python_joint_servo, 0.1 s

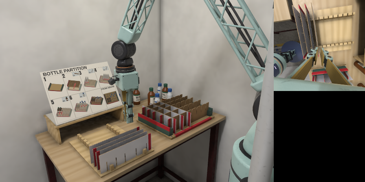R joints -20 28 124 -3 28 -52, 597 199 164, 0 -2 -100, 96 -28 1, 12. Torso joints 147. Camera -198 757 620, 75 -58 -31, -62 -78 -4
arm.servo_j([-0.350, 0.489, 2.170, -0.045, 0.491, -0.903])
arm.gripper.move(0.012)
torso.move(0.147)

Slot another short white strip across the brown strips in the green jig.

arm.servo_j([-0.416, 0.504, 2.149, -0.006, 0.490, -1.036])
